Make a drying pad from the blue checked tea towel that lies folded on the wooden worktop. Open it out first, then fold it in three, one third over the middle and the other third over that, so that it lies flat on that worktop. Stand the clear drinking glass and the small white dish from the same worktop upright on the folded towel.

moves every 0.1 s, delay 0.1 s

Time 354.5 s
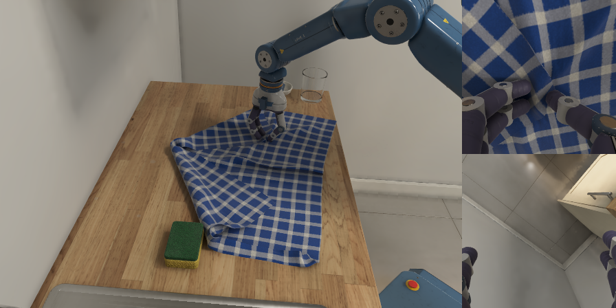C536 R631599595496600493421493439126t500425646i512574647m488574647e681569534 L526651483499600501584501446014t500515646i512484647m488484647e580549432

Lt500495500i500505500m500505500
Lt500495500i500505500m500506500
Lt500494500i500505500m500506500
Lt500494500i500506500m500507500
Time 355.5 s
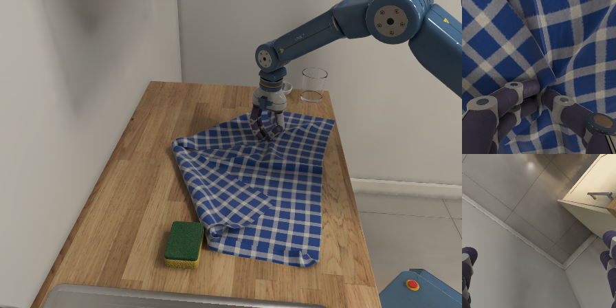C536 R631599595496600493421493439126t500425646i512574647m488574647e681569534 L526651484499600501584502446003t500512647i512493648m488491648e580549432

Lt500486494i500508495m500511495
hold
hold
Lm500510496
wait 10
L501499497
L499491499
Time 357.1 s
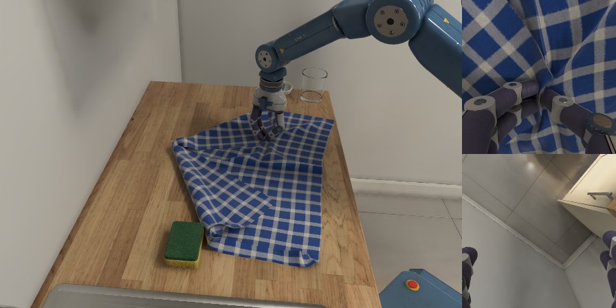C536 R632599595496600493421493439126t500425646i512574647m488574647e681569534 L526651483499600501584501446001t500511646i512492647m488492647e580549432

L497482501
L495475504
L495475505
L497484503
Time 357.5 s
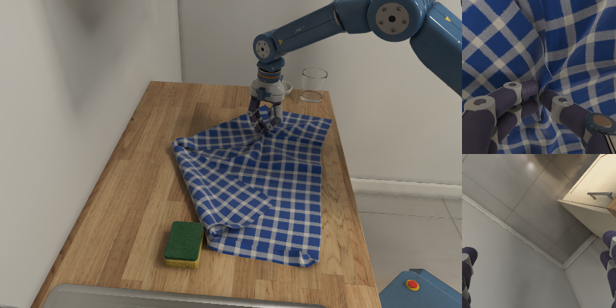C536 R631599595496600493421493439126t500425646i512574647m488574647e681569534 L524644485499600501584501446001t500510646i512492647m488492647e581548432

hold
L501499497
hold
hold
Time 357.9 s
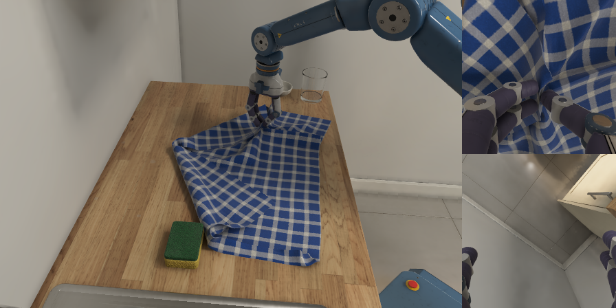C536 R631599595496600493421493439126t500425646i512574647m488574647e681569534 L523641486499600501584501446001t500510646i512492647m488492647e582548433

hold
hold
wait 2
L504506500
L508512503
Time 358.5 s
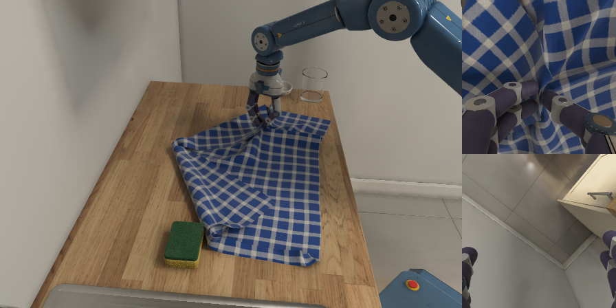C536 R631599595496600493421493439126t500425646i512574647m488574647e681569534 L523641486499600501584501446001t500510646i512492647m488492647e582547433

L510515505
L509514506
L508513505
L507510503
